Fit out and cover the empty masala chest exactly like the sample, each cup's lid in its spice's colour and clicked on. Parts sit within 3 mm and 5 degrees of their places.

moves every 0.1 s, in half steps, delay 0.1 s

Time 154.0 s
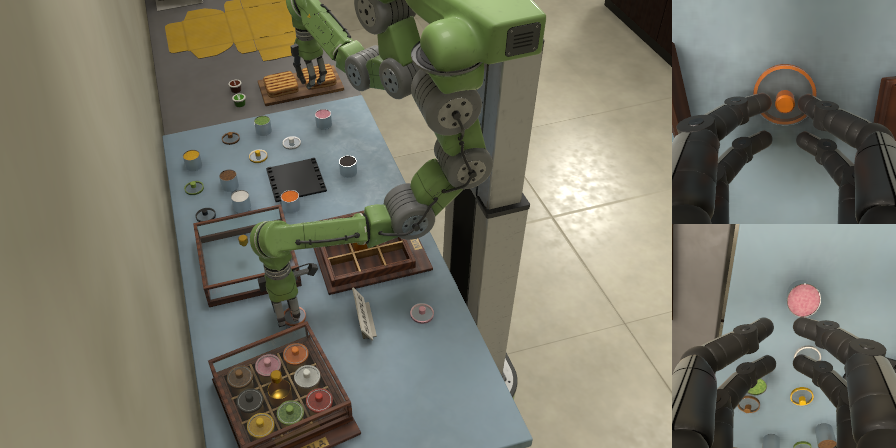C544 R459814723500600500556500417015t519484647i518516647m482515647r482485647e503767661 L446847527500600500529500404020t519518646i518482647m482483647r482519646e521785545

Lt500499500i500502500m500501500r500499500
Lt500491496i500514494m500513494r500488495
Lt500483492i500525488m500525488r500476489
Lt500482492i500526487m500524488r500476489
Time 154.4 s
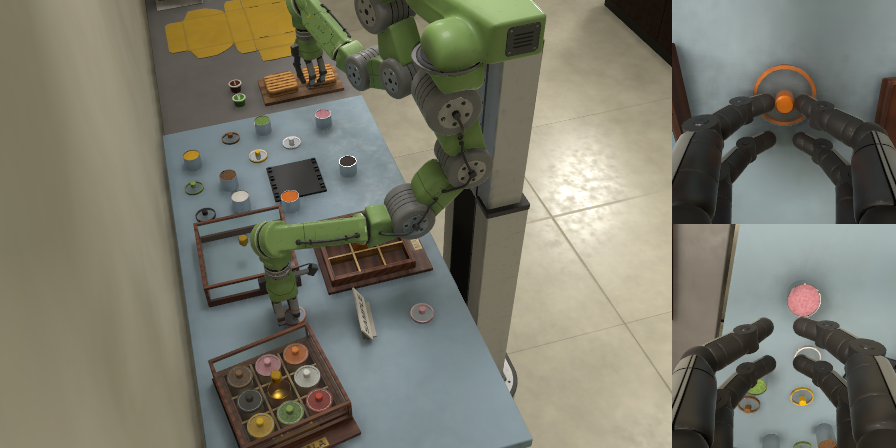C544 R459814723500600500556500417015t519484647i518516647m482515647r482485647e503767661 L446847527500600500529500404013t519515646i518486646m482487646r482514645e521785545

Lt500484493i500523489m500514493r500486493
Lt500486494i500520491m500511495r500489495
L504496500t500489496i500516493m500507497r500492497
L502474502t500490496i500515494m500506498r500494498
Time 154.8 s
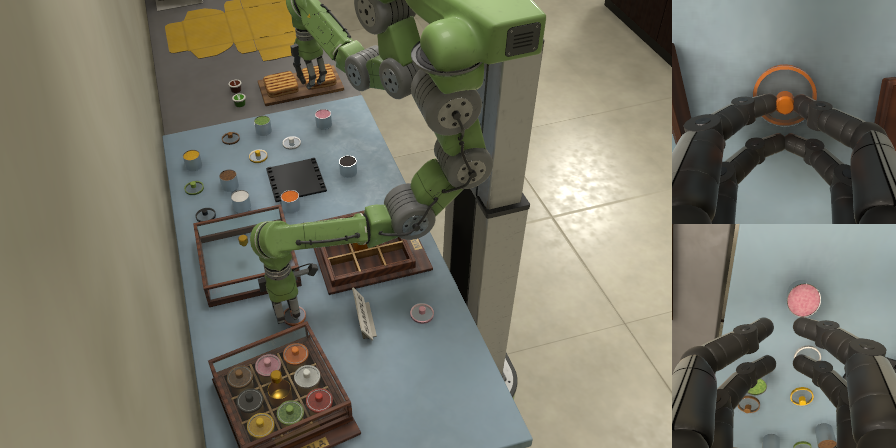C544 R459814723500600500556500417015t519484647i518516647m482515647r482485647e503767661 L446847527500600500529500404010t519514646i518487646m482495642r482507643e522785545

L503450508500502502500t500491497i500513495m500505498r500495498
L502430526t500492497i500511496m500503499r500497499
L500420546500504500500t500493498i500510497m500502500r500498500
L499426566500506498500t500495498i500508497m500500501r500500501
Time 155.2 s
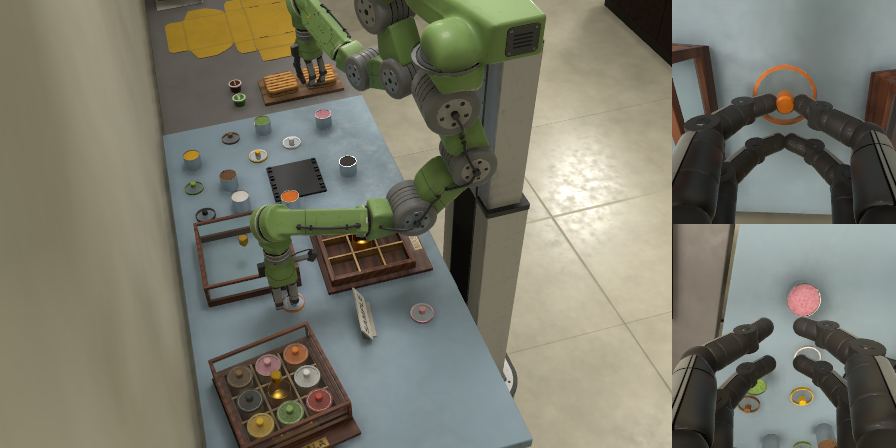C544 R459814723500600500556500417015t519484647i518516647m482515647r482485647e503767661 L446833533499600500527500404011t519514646i518487646m482495643r482508644e522782546

L498440582500506498500i500506498m500499501r500501501
L497454592502506498500t500497499i500505499m500497501r500503501
L498466598502508500500t500498499i500503499m500496501r500504501
L496476603502508500500i500503499m500496501r500504501
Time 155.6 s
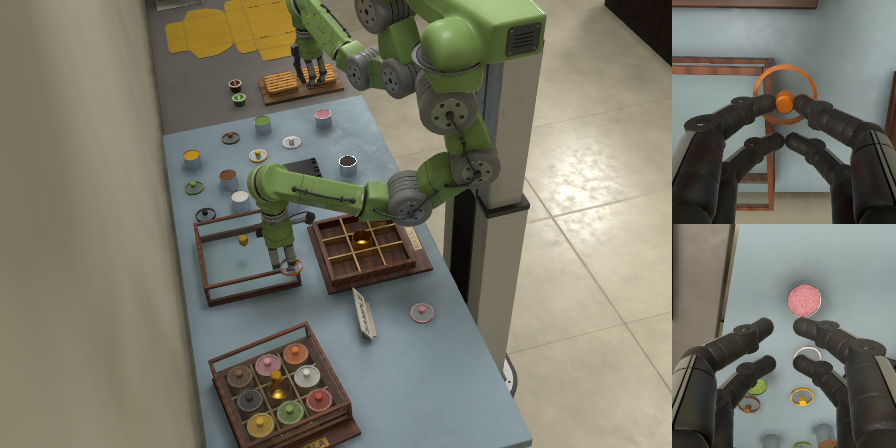C544 R459814723500600500556500417015t519484647i518516647m482515647r482485647e503767661 L446824550499600499523499403012t519514646i518486647m482493645r482510645e521779548

L496484605502508500500t500499500i500502499m500496501r500504501
L498490604502508500500
L498494604502508500500t500496499i500505498m500501499r500498499
L498498604502508500500t500495498i500506498m500503499
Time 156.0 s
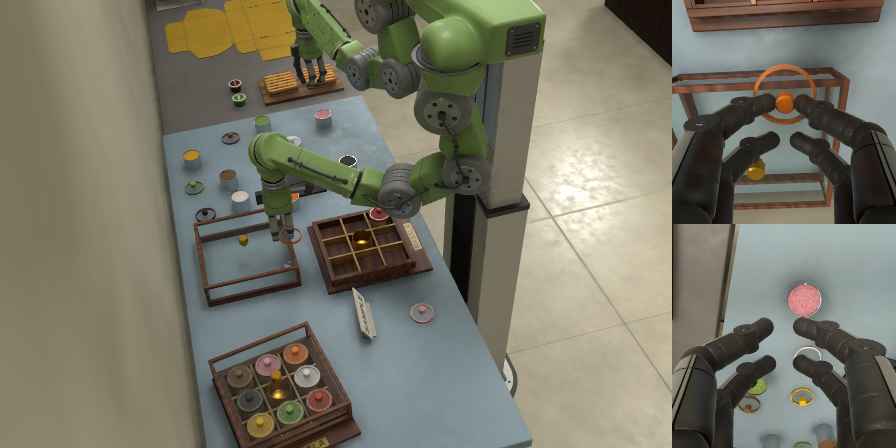C544 R459814723500600500556500417015t519484647i518516647m482515647r482485647e503767661 L445821573499600499517499401013t519515647i518486647m482489645r482514646e518778554

L498502604502508500500t500495498i500507498m500504499r500496499
L496504605502508500500
L496504605502508500500i500506498m500501500r500499500
L498506604502510502500t500497499i500505498m500499500r500501500
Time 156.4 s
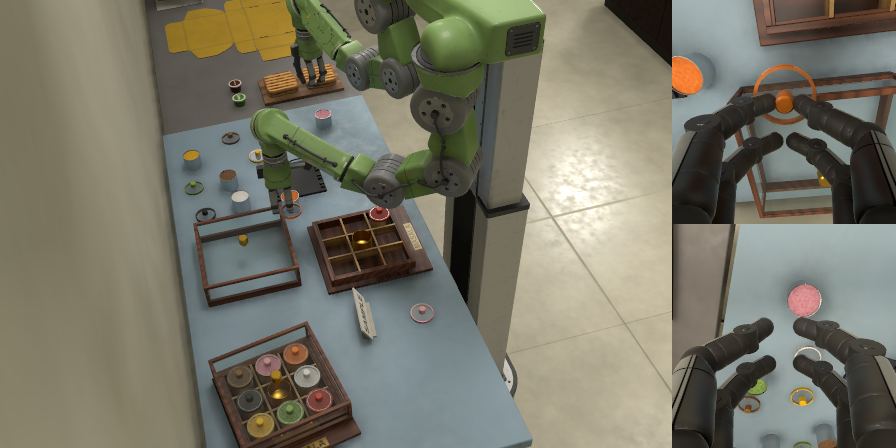C544 R459814723500600500556500417015t519484647i518516647m482515647r482485647e503767661 L444821599500600499510499401012t519514646i518486647m482493644r482510645e510777564

L498512602502508502500i500504499m500498501r500502501
L498520598502508502500t500498499i500503499m500497501r500503501
L497528589502508502500m500497501r500503501
L499532562t500499500i500503499
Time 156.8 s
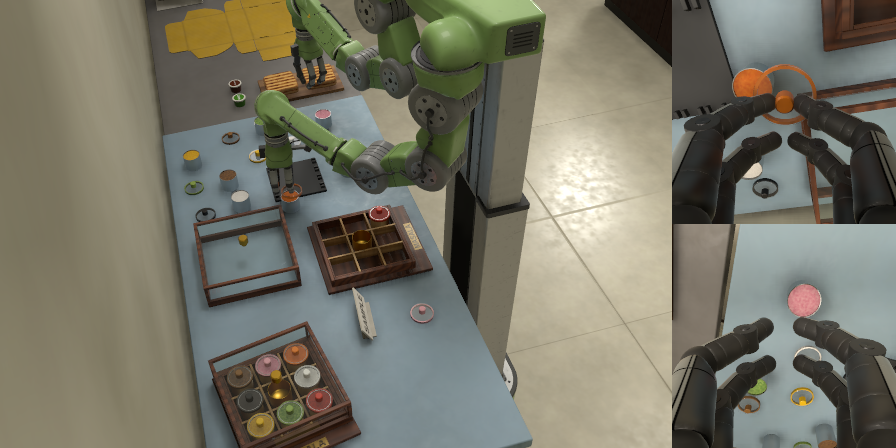C544 R459814723500600500556500417015t519484647i518516647m482515647r482485647e503767661 L443825618500600499505499400013t519514646i518486647m482491645r482512645e505776573

L501532534t500498499
L501520512t500496499i500506498m500502499r500498499
L502506500
L502500498502502500500m500503499r500497499
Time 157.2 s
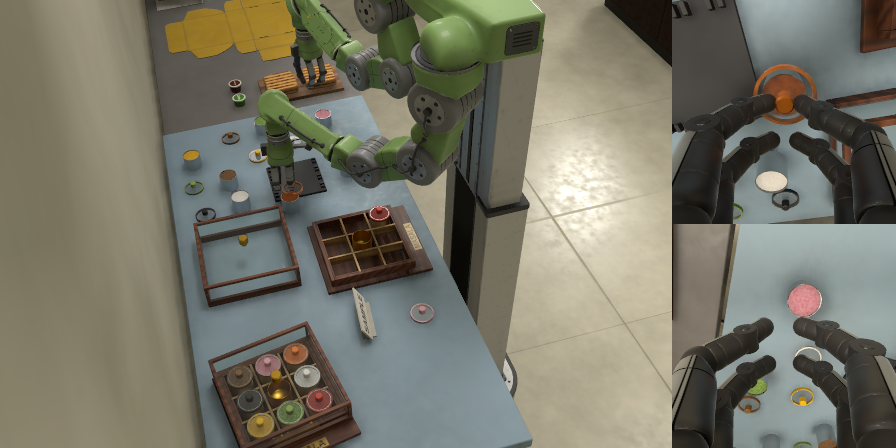C544 R459814723500600500556500417015t519484647i518516647m482515647r482485647e503767661 L443830625499600499504499400012t519514646i518486647m482490645r482512645e503776578

hold
Li500505498m500500501r500500501
L500500498t500498499i500504499m500498501r500502501
L494508498i500503499r500503501
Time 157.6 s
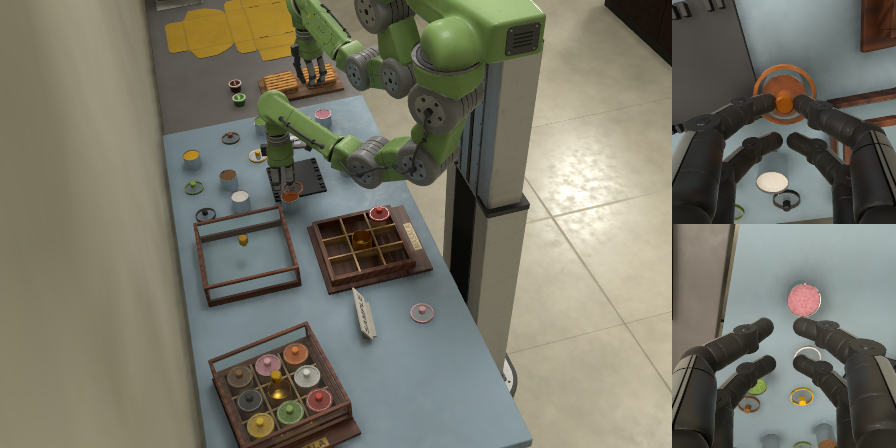C544 R459814723500600500556500417015t519484647i518516647m482515647r482485647e503767661 L442831625500600500503500400012t519514647i518486647m482491645r482511645e503776577

L488518499502500502500m500498500
L490522499t500498499i500502499
L496522496t500496499i500506498m500502499r500497499
L500522498t500485494i500521490m500517492r500483492
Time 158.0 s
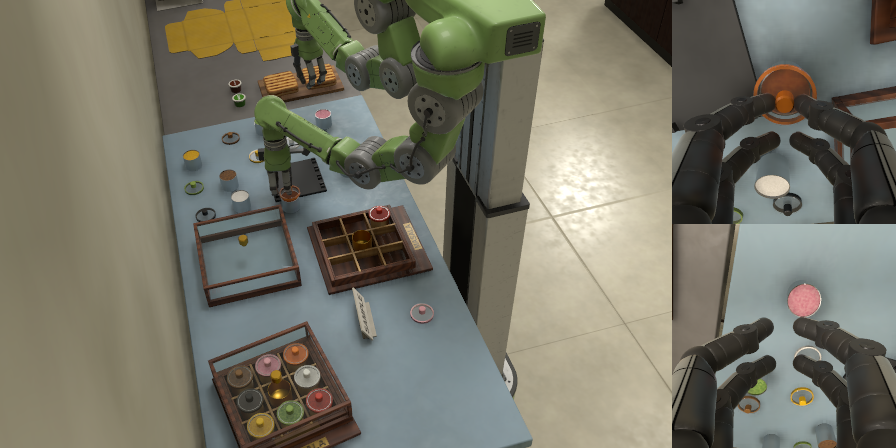C544 R459814723500600500556500417015t519484647i518516647m482515647r482485647e503767661 L440835625499600500503500400013t519515646i518486647m482489645r482513646e502777578

L502524500t500475487i500536479m500531481r500468481
L502526500t500468480i500544468m500536473r500463473
L504528498t500470482i500542471m500532477r500467477
L504528496
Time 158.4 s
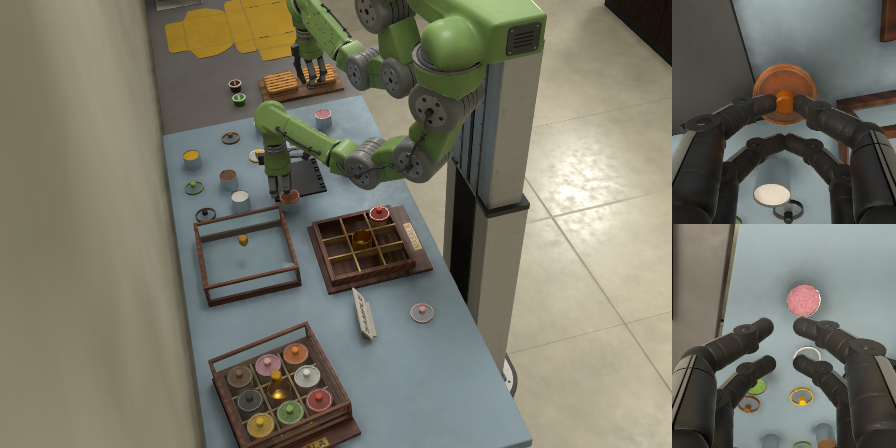C544 R460813722500600500556500417015t519484647i518516647m482515647r482485647e503767661 L440838625499600501503501400009t519512645i518488645m482497642r482506643e501777578

L504524496t500469482i500543470m500533476r500466476
L504512496t500469481i500544469m500533475r500466475
L504496496
L504482498
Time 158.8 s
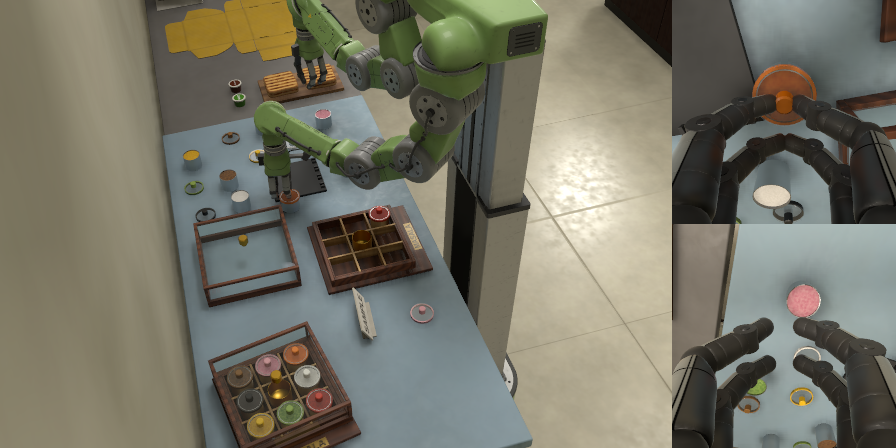C544 R459814723500600500556500417015t519484647i518516647m482515647r482485647e503767661 L440838625500600501503501400009t519512645i518488645m482497642r482506643e501777578

L504472498
L506478496
hold
L502494500
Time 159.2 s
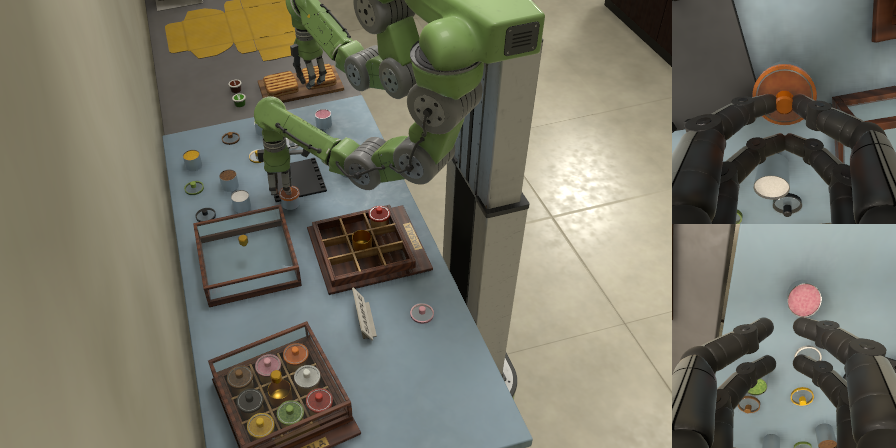C544 R459814723500600500556500417015t519484647i518516647m482515647r482485647e503767661 L440835625499600501503501400009t519512645i518488646m482497642r482506643e502777577

hold
hold
hold
L504498498
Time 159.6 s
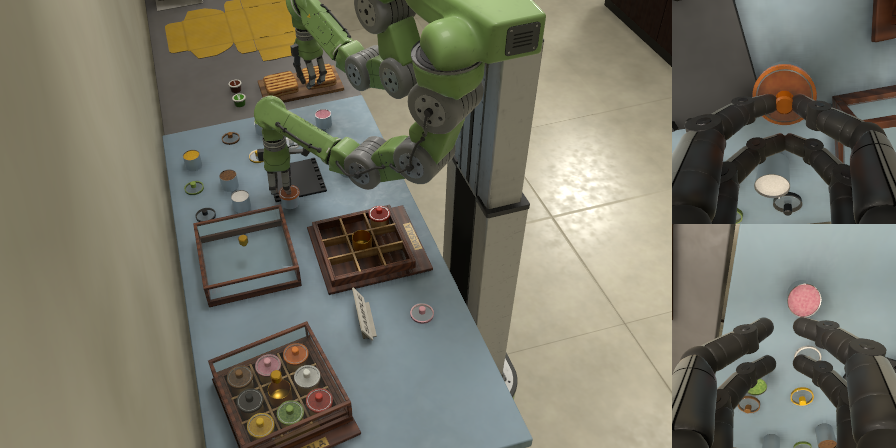C544 R459814723500600500556500417015t519484647i518516647m482515647r482485647e503767661 L440834625499600501503501400009t519512645i518488646m482497642r482506643e502777578

hold
hold
hold
hold
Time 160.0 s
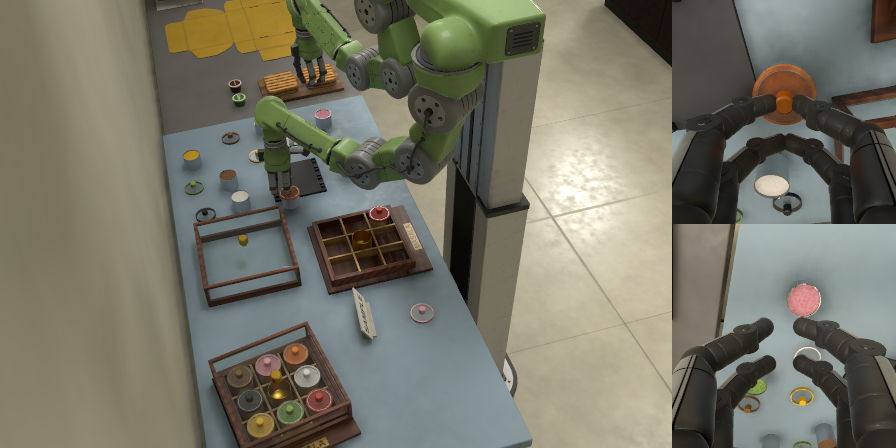C544 R459814723500600500556500417015t519484647i518516647m482515647r482485647e503767661 L440834625499600501503501400009t519512645i518488646m482497642r482506643e502777578

L502496498
L506478496
L511456489
L528444472
L542442453500500498500
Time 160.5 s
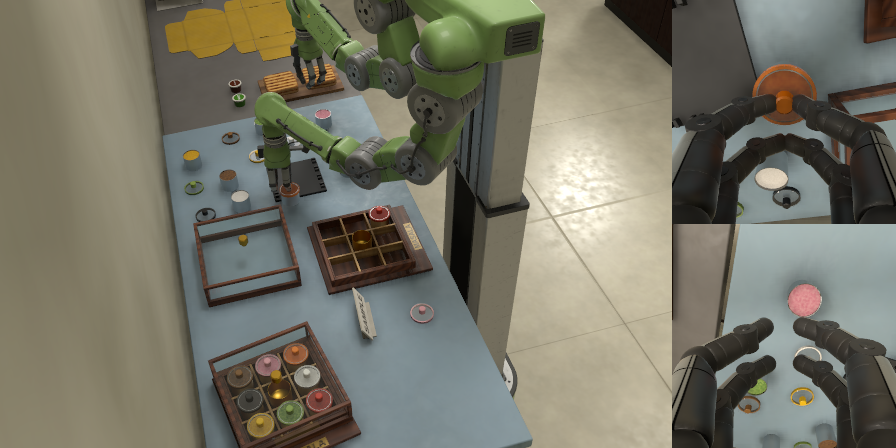C544 R459814723500600500556500417015t519484647i518516647m482515647r482485647e503767661 L441830624499600501503501400009t519512645i518488646m482497642r482506643e503777577

L555452439
L563464433
L567476429
L566484427498500496500
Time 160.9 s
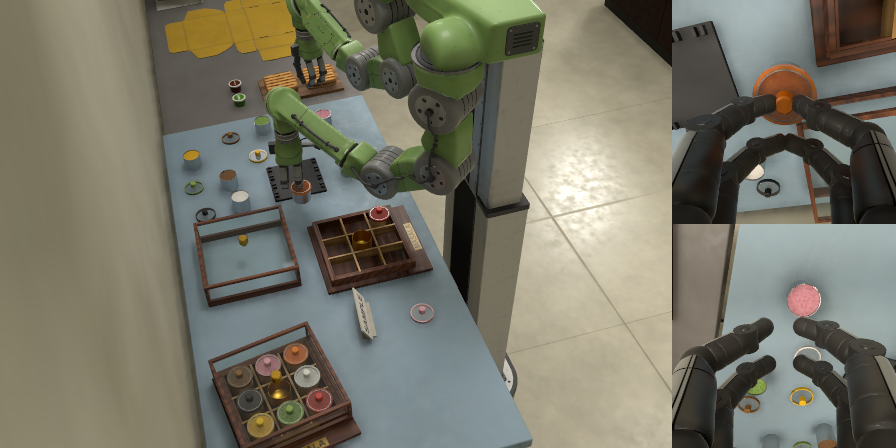C544 R459814723500600500556500417015t519484647i518516647m482515647r482485647e503767661 L451819612499600502503502400009t519512645i518488646m482497642r482506643e512778568

L563492431
L557496437
L548498448
L535498461
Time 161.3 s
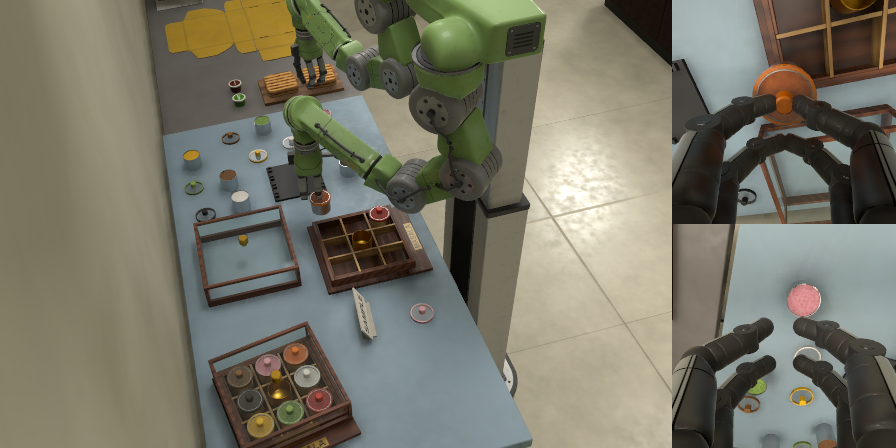C544 R459814723500600500556500417015t519484647i518516647m482515647r482485647e503767661 L464817598499600501503501400009t519512645i518488646m482497642r482506643e526779557

L520500478
hold
L502500498498500498500
hold
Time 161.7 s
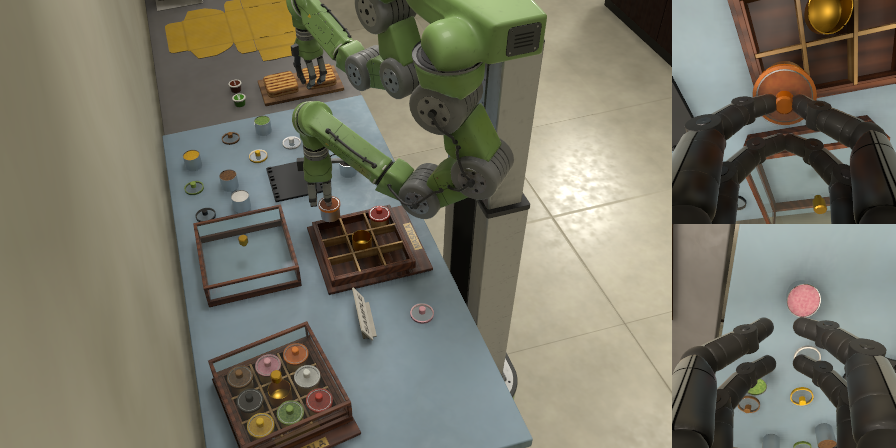C544 R459814723500600500556500417015t519484647i518516647m482515647r482485647e503767661 L469817592500600501503501400009t519512645i518488646m482497642r482506643e531779554

hold
hold
hold
L504500498
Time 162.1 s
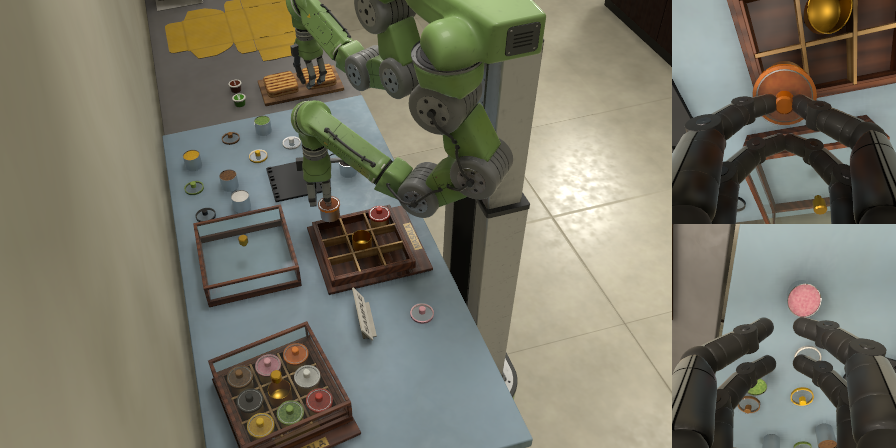C544 R459814723500600500556500417015t519484647i518516647m482515647r482485647e503767661 L469817593501600500503500400009t519512645i518488646m482497642r482506643e531779554

hold
hold
hold
L504498498
L502508498
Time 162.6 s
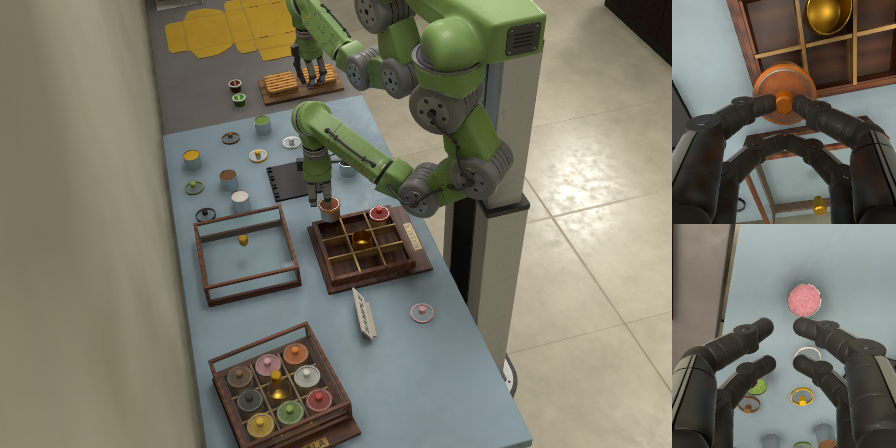C544 R459814723500600500556500417015t519484647i518516647m482515647r482485647e503767661 L469817592501600500503500400009t519512645i518488646m482497642r482506643e531779554

L500526498502500500500e504510498
Re500498500 L498542498e506518496
L500554498
L502554500
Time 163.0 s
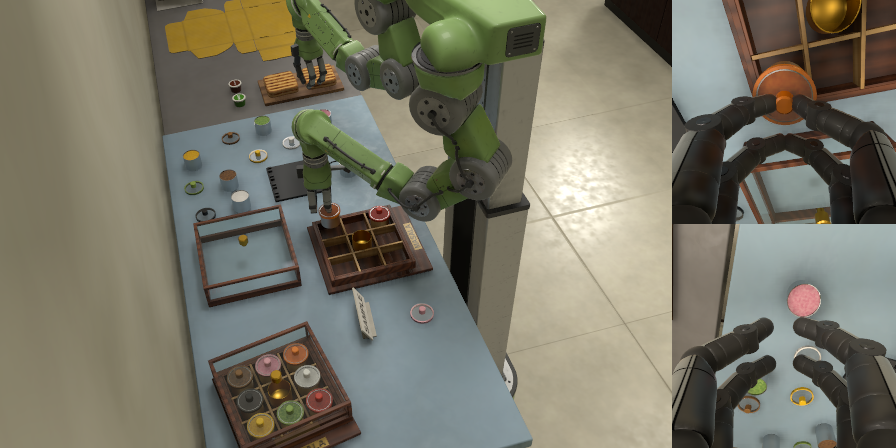C544 R459814723500600500556500417015t519484647i518516647m482515647r482485647e503767661 L469824592501600501502501400009t519512645i518488646m482497642r482506643e531781553

L502546500
L502534498
L504524498
L504516498t500483492i500525487m500519489r500481489
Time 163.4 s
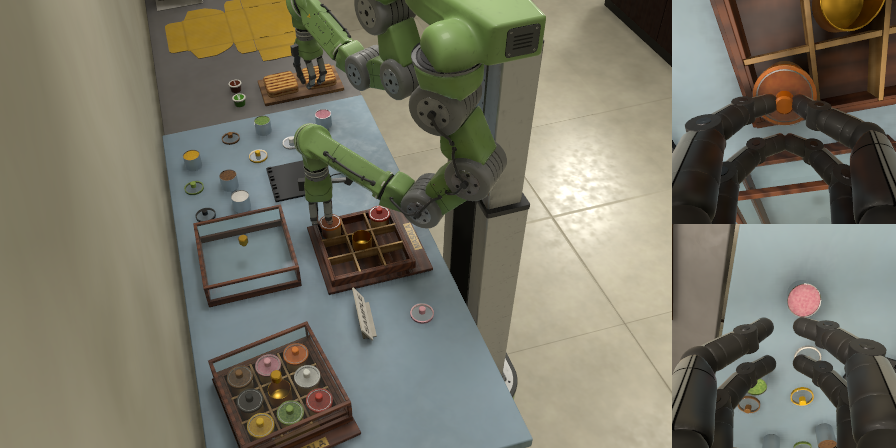C544 R459814723500600500556500417015t519484647i518516647m482515647r482485647e503767661 L468833593501600501503501400009t519512645i518488646m482497642r482506643e532786553

L502508498t499500500i500501500m500501500r500499500
Lt500501500i500499500m500499500r500501500
Lt500501500i500499500m500499500r500501500
Lt500501499i500499499m500499499r500501499
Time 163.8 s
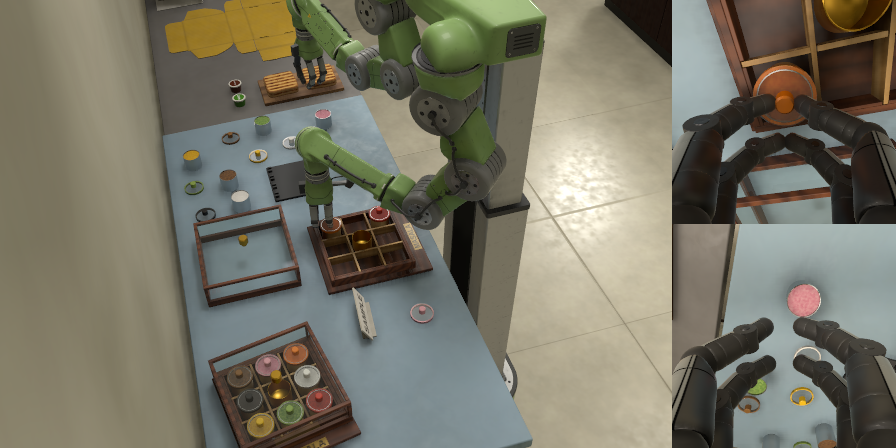C544 R459814723500600500556500417015t519484647i518516647m482515647r482485647e503767661 L469835593501600501503501400013t519515646i518486646m482494643r482508644e533787553

Lt500502500i500498500m500498500r500502500
L502498498t500507500i500493500m500490501r500508501
R502498498 L502496498t500508501i500492501m500488503r500510503
L502496498t500506501i500494501m500488503r500509503
Lt500501501i500498501r500506502
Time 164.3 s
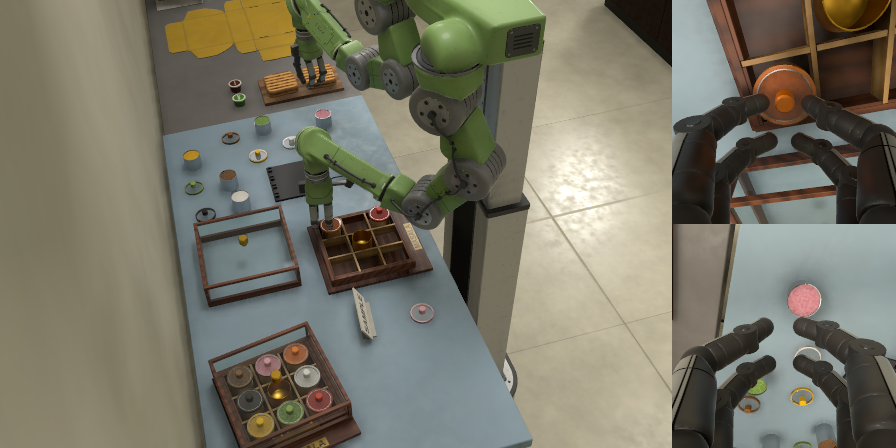C544 R459814723500600500556500417015t519484647i518516647m482515647r482485647e503767661 L468835592501600501503501400027t519522646i518479646m482485645r482516645e533787553

Lm500496501r500504501
Lm500497501
hold
hold
R475498490t500498500i500502500m500502500r500498500 L502482498
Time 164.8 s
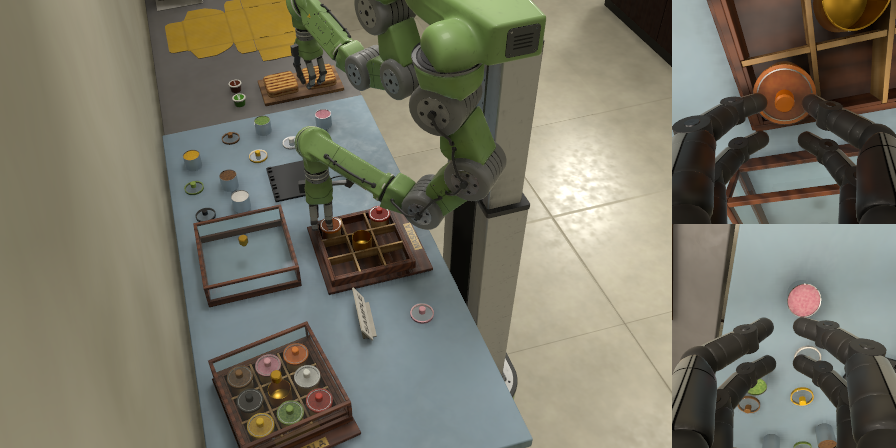C544 R459814723500600500556500417015t519484647i518516647m482515647r482485647e503767661 L468835593501600501503501400028t519522647i518478647m482479647r482521647e533787553

R444498482t500494500i500506500m500506500r500494500 L502466496
R424500476 L499450482
R412502473 L497442464
R403504469 L493444436
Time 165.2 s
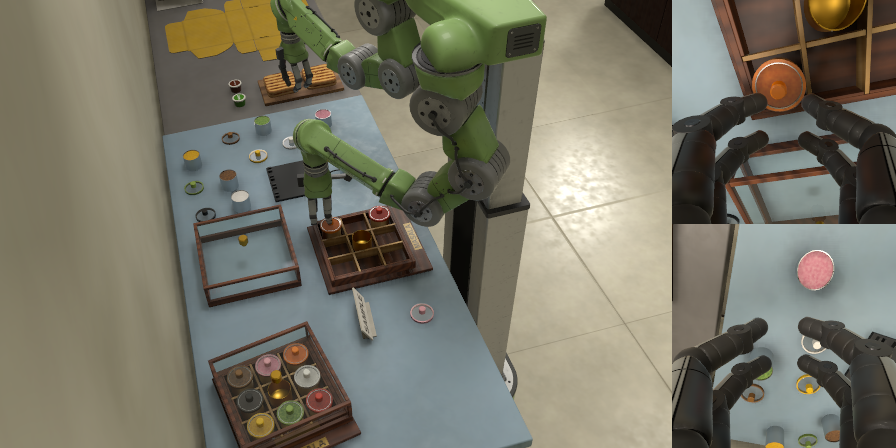C544 R446814719501600500556500417025t519479647i518520647m482520647r482480647e498767663 L468826590500600501503501400028t519522647i518478647m482479647r482521647e533784553

R399506470 L487454413500502500500
R399508470 L482466401
R399512468 L478474395498502500500
R399518470 L474482394
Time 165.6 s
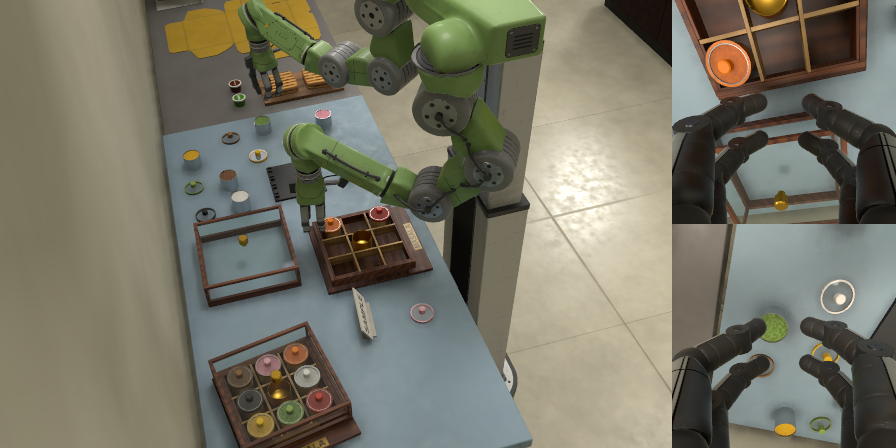C544 R424816713501600500556499417027t519478647i518522647m482521647r482479647e486767667 L464817572500600502502502400028t519522647i518478647m482479647r482521647e535778550

R399524470 L470486396498502500500
R401532472 L466488396
R410542473 L464490397496502500500
R424556476 L462494397496502500500
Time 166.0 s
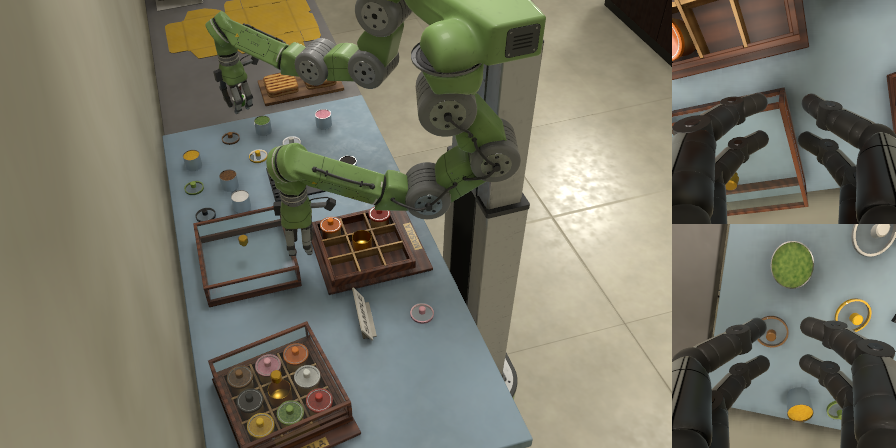C544 R402823707502600500556499417027t519478647i518522647m482521647r482479647e470765670 L457814550500600502500502400028t519522647i518478647m482479647r482521647e532775549

R438566481e474502500 L464496397498502500500e456482481
R463562487e470496502 L476496394498502502500
R485548493 L490496392498504502500
R498526498 L510498393
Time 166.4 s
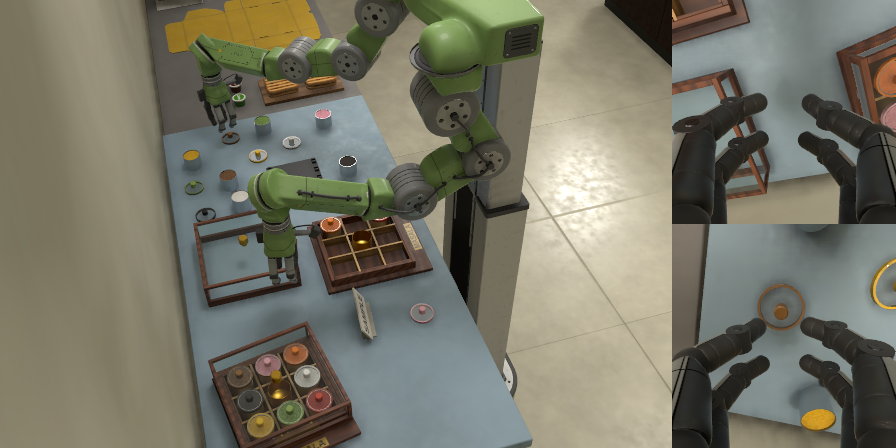C544 R390836704501600500556499417027t519478647i518522647m482521647r482479647e459764671 L450813527500600502498502400028t519522647i518478647m482479647r482521647e523771545

L530498395
L544498398498502500500
L551500402
L557502403498502500500
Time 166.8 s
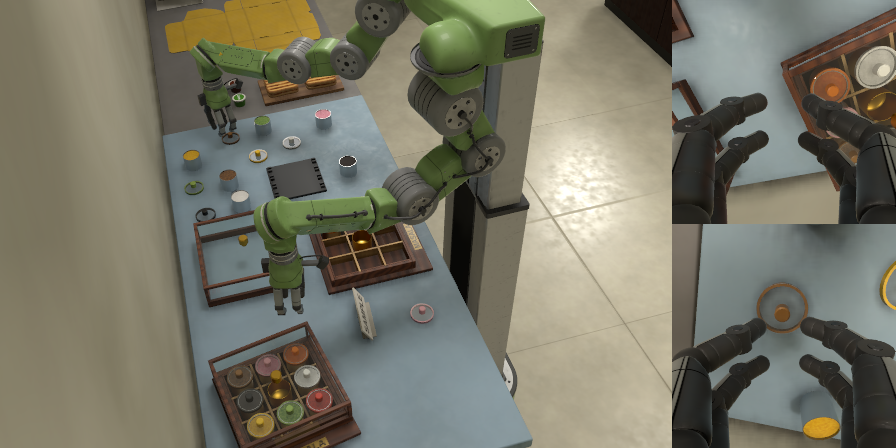C544 R390839704500600500556500417027t519478647i518522647m482521647r482479647e459764671 L457813502500600502497502400028t519522647i518478647m482479647r482521647e522769539

L561502407
L567500412498502500500
L572500416498504500500
L578500422
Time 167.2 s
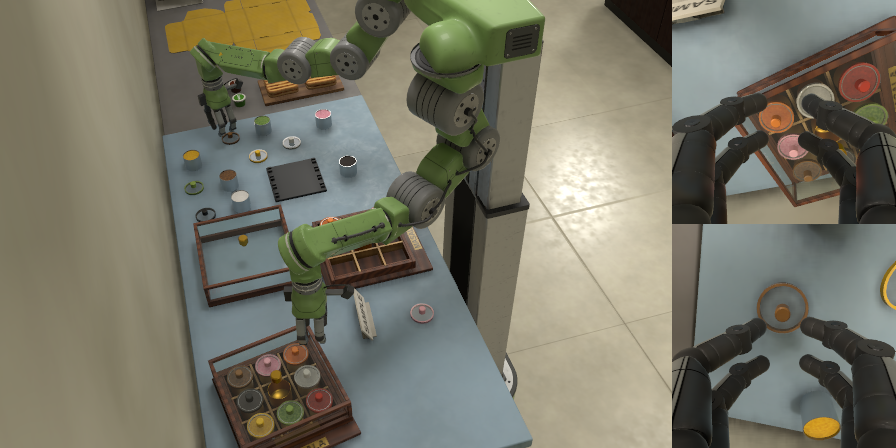C544 R389839704500600500556500417027t519478647i518522647m482521647r482479647e459764671 L471813483499600501495501400028t519522647i518478647m482479647r482521647e525768535

L585500427
L589500433498502498500
L592500439
L594502445498502500500
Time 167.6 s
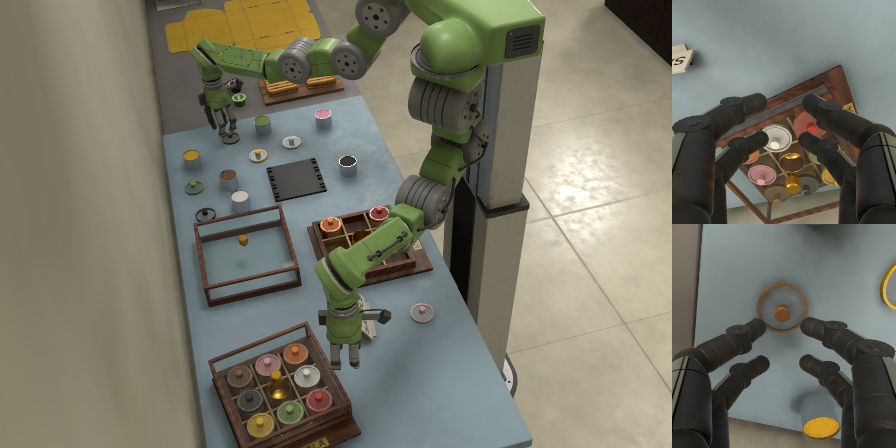C544 R390839704500600500556500417027t519478647i518522647m482521647r482479647e459764671 L489813468500600501493501400028t519522647i518478647m482479647r482521647e529767532

L596502448498502500500e519490490
L599500456e519494490
L601500462500502498500e517500489
L602500466e517500489
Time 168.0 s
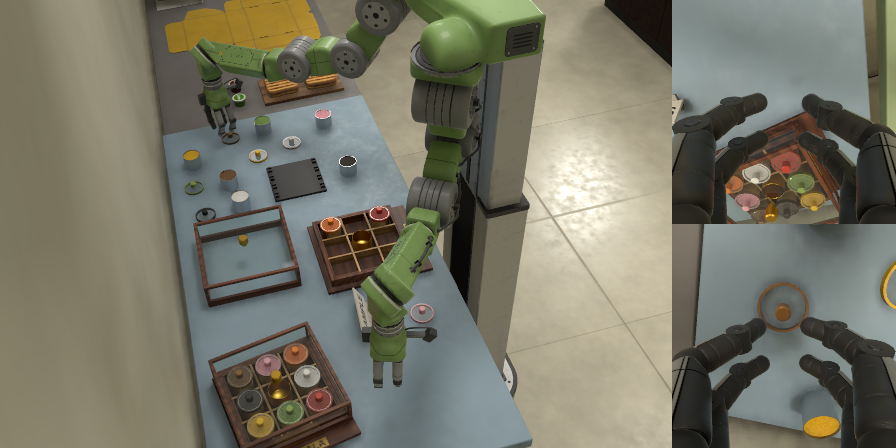C544 R390839704500600500556500417027t519478647i518522647m482521647r482479647e459763671 L508814459499600501492501400028t519522647i518478647m482479647r482521647e533766531

L596498468498502498500e517498489
L576500476
L555500484
L529500492
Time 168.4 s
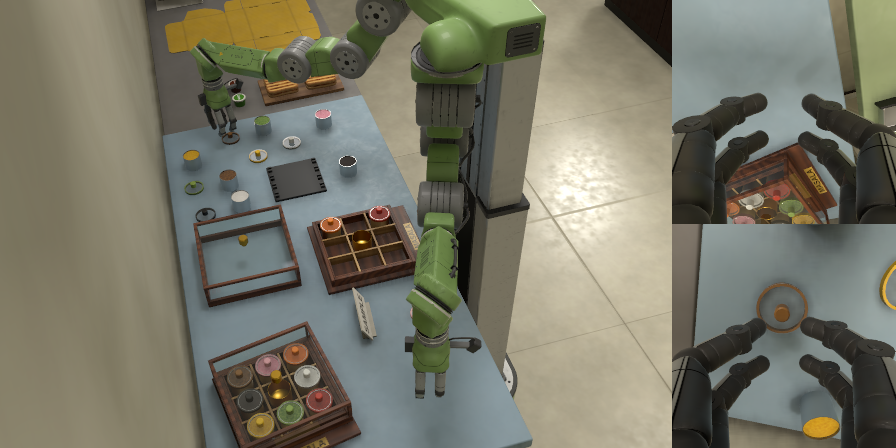C544 R390839704500600500556500417027t519478647i518522647m482521647r482479647e459764671 L526814453499600500491500400028t519522647i518478647m482479647r482521647e536766528

L510500497
L502500500500502500500
hold
L502500500500500500500
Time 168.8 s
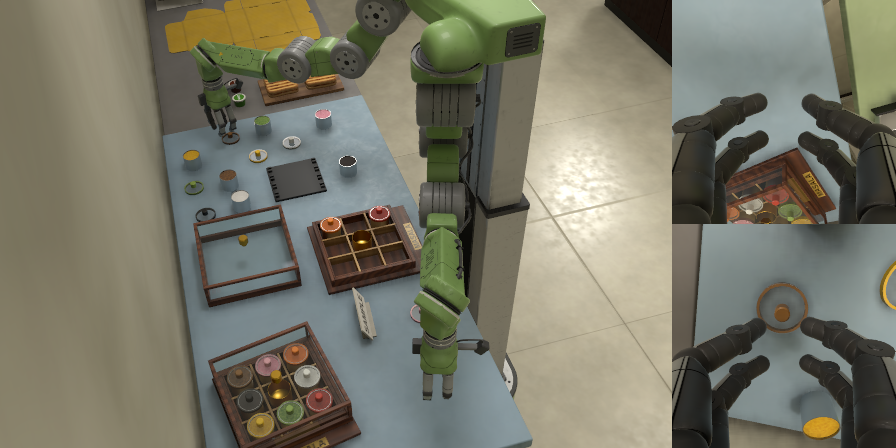C544 R390839704500600500556500417027t519478647i518522647m482521647r482479647e459764671 L528814452499600500490500401028t519522647i518478647m482479647r482521647e537766527

hold
hold
R504498500
L500500502
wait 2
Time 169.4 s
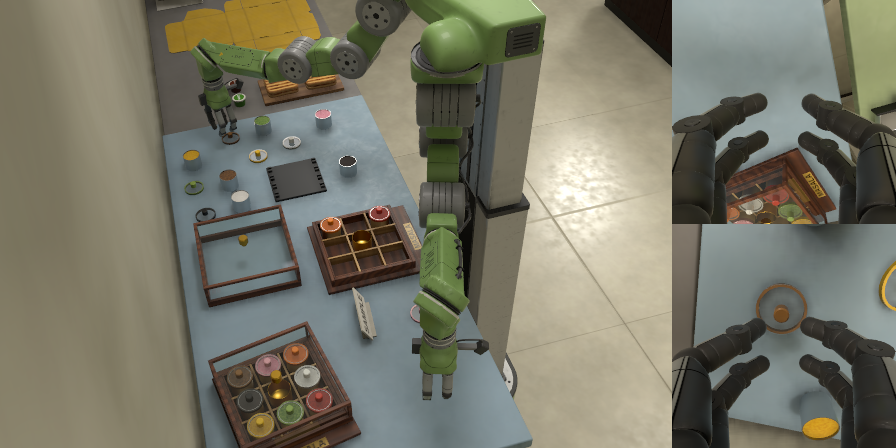C544 R390839704500600500556500417027t519478647i518522647m482521647r482479647e459764671 L528814453500600500490500400028t519522647i518478647m482479647r482521647e537766528

hold
R502516500
R500532500
R500536502
R500530502t500503500i500496500m500497500r500503500
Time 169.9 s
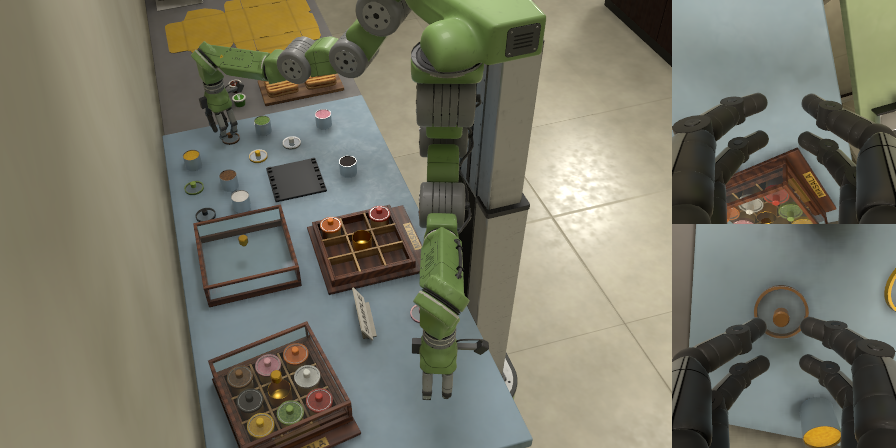C544 R390842704500600500556500417027t519478647i518522647m482521647r482479647e458764671 L528814453500600500490500400028t519522647i518478647m482479647r482521647e537766528

R502520502t500506500i500494500m500494500r500505500
R502508500r500505500
Rt500503500i500498500m500497500r500503500
Rt500508497i500488496m500489496r500512496
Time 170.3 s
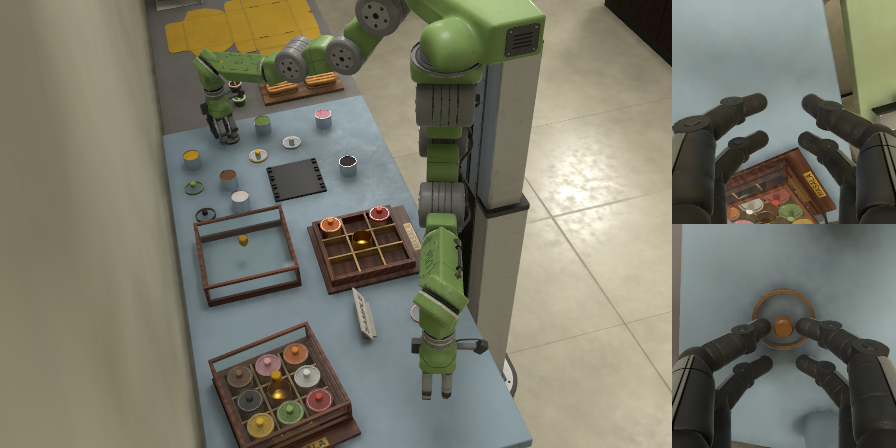C544 R389847704500600500556500417018t519483647i518517647m482517647r482482647e457764672 L528814453500600500490500400028t519522647i518478647m482479647r482521647e537766528

Rt500502500i500498500m500498500r500503500
Rt500505498i500492497m500493497r500507497
Rt500509496i500487494m500490496r500509496
Ri500486494
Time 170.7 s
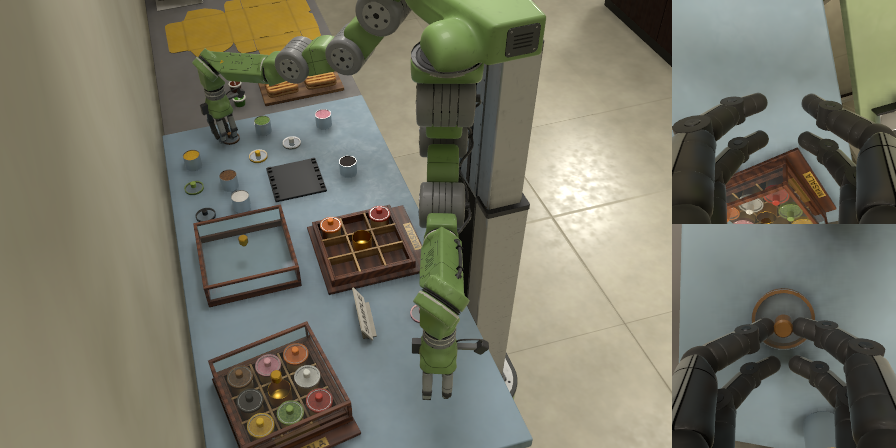C544 R389847704500600500556500417013t519486647i518514647m482511645r482489645e457764672 L528814453500600500490500400028t519522647i518478647m482479647r482521647e537766528

Rt500508497i500489496m500494498r500505498
Rm500497499r500503499
R504494498t500506498i500490497m500498500r500502500
R503478492i500491497m500499500r500501500
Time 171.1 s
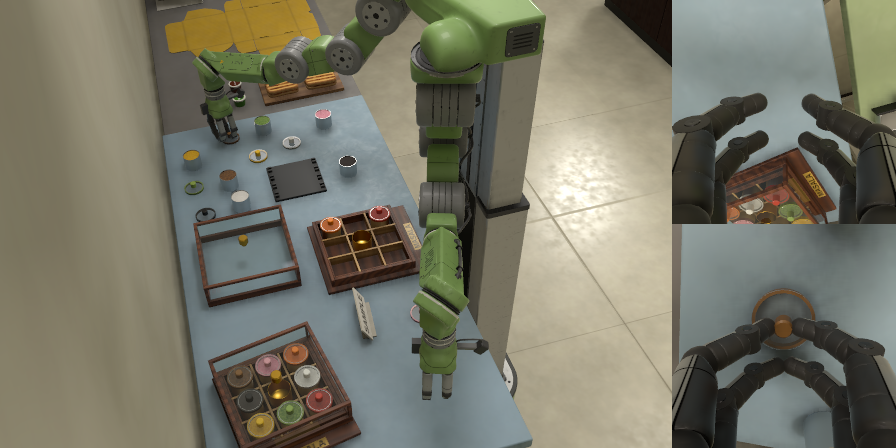C544 R389847704500600500556500417011t519487646i518514646m482506643r482493643e457764672 L528814453500600500490500400028t519522647i518478647m482479647r482521647e537766528

R505458482t500505498i500492497r500501500
R509448459t500504499i500494498m500501501r500499501
R511448435t500503499i500496499m500503501r500497501
R514458419t500502499i500497499m500504501r500496501
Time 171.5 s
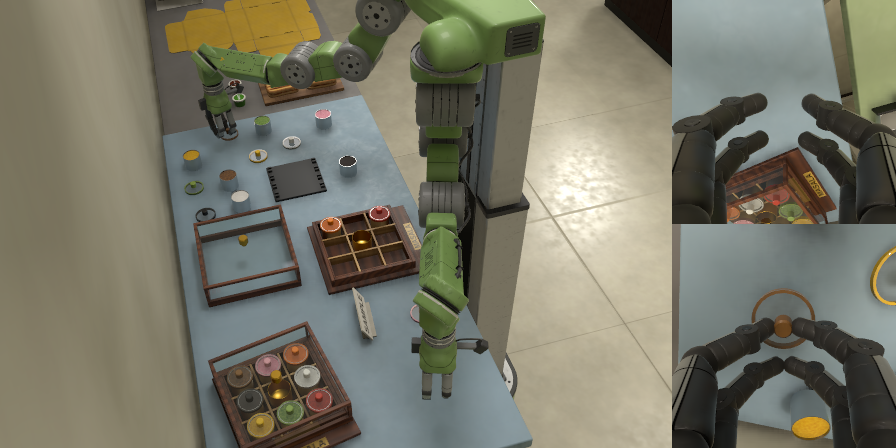C544 R390839698499600500556500417012t519486646i518514646m482507644r482492644e461766668 L528814453500600500490500400028t519522647i518478647m482479647r482521647e537766528

R515468409i500498499m500504501r500496501
R517478404
R515484405500500498500i500496499m500501500r500499500
R515490405t500505498i500492497m500496498r500504498
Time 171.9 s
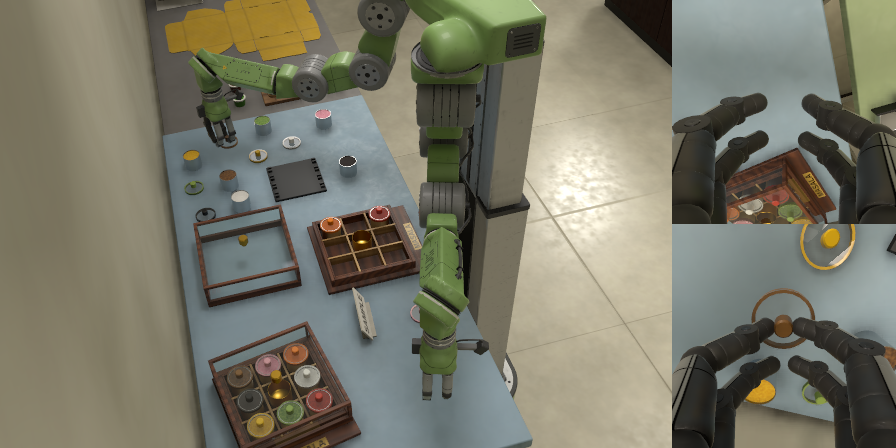C544 R393832678499600501556501417013t519486646i518515646m482511645r482488645e467770658 L528814453500600500490500400028t519522647i518478647m482479647r482521647e537766528

R515492405t500507498i500490497m500493498r500507498
R515494413i500489496m500493498r500507498
R514496423m500495498
R511500437t500506498i500492497m500499500r500501500
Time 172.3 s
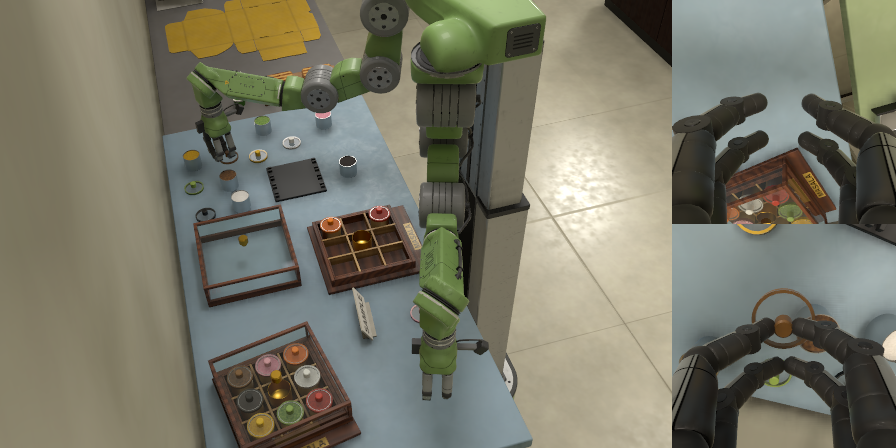C544 R396831658500600501556501417011t519486646i518514646m482506644r482493644e472773650 L528814453500600500490500400028t519522647i518478647m482479647r482521647e537766528

R508498451t500504498i500494498m500501500r500499500
R506500473t500503499i500496499m500503501r500497501
Rt500502499i500497499m500504501r500496501
hold
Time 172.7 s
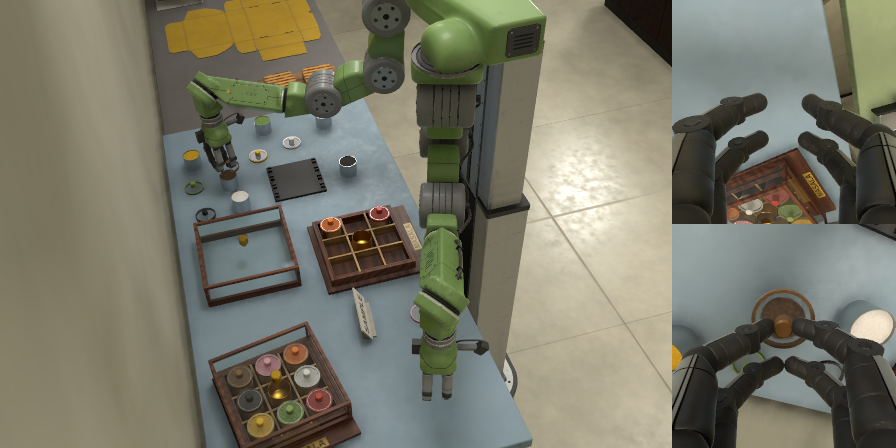C544 R397831649500600501556501417012t519486646i518514647m482508644r482491645e474774646 L528814452500600500490500400028t519522647i518478647m482479647r482521647e537766528

R502498502i500498499m500503501r500497501
R502500500t500502500
R494508498498500500500t500503499i500496498m500500501r500500501
R488518497i500494498m500498499r500502499
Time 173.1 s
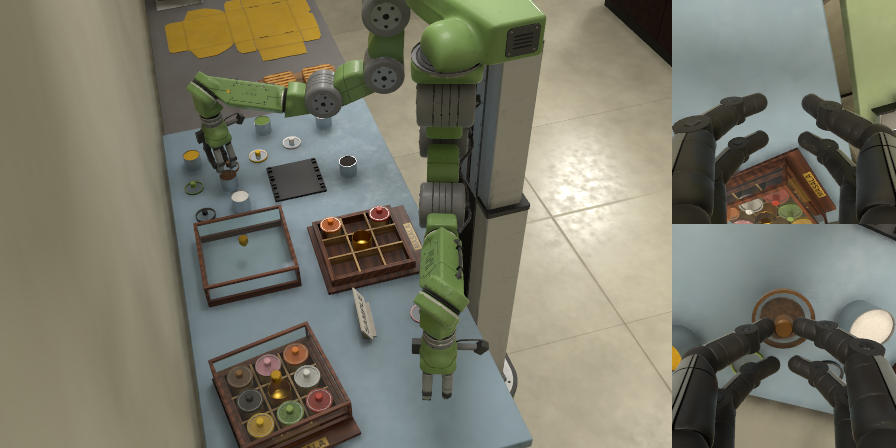C544 R397831649500600500556500417013t519486647i518515647m482511645r482488646e474774646 L528814453500600500490500400028t519522647i518478647m482479647r482521647e537766528

R492522497498500498500i500495499m500498500
R496524498t500506498i500492497m500495498r500505498
R500524500t500516493i500478490m500483491r500517492
R502524502t500526486i500464478m500470480r500530481
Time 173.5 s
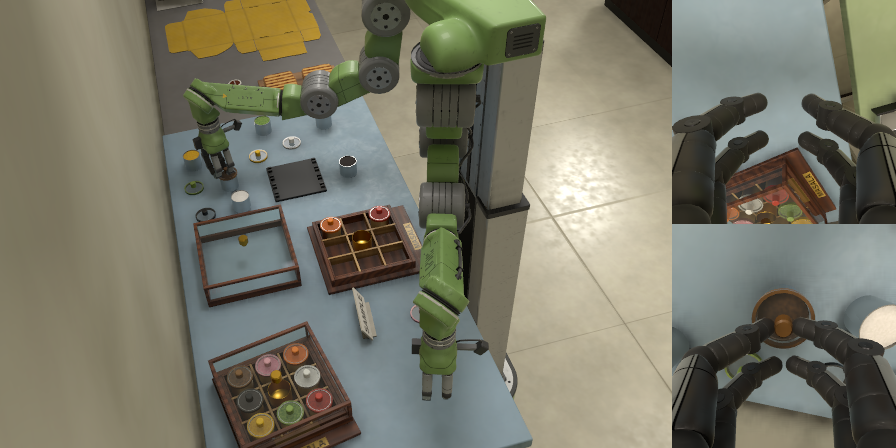C544 R395837648502600499556498417011t519487646i518514646m482506644r482493644e471775646 L528814452500600500490500400028t519522647i518478647m482479647r482521647e537766528

R504524502t500530482i500458471m500467476r500533476
R504528502t499528483i500459472m500469478r500531478
R504528502t499528483m500468478r500531478
R504524500t499530482i500457471m500467476r500533476
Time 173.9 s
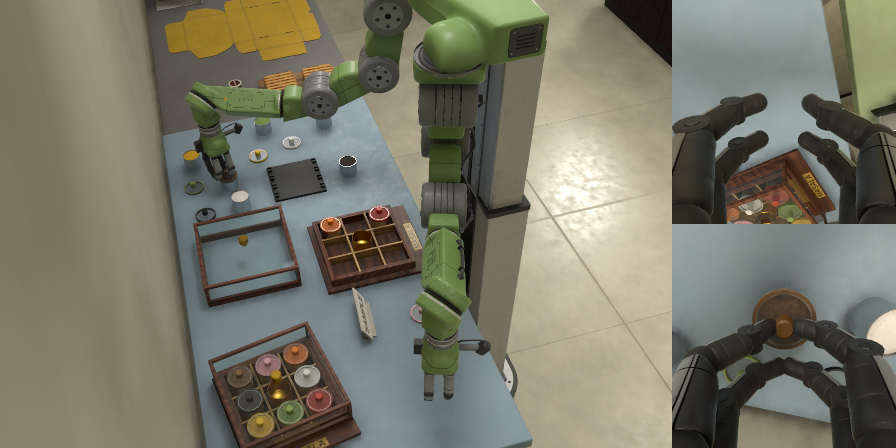C544 R395838648500600500556500417009t519488645i518513645m482504642r482495642e470775646 L529814452499600500490500400028t519522647i518478647m482479647r482521647e537766528

R502510502t500531481i500456470m500466475r500534475
R502496502
R502482502
R504472500
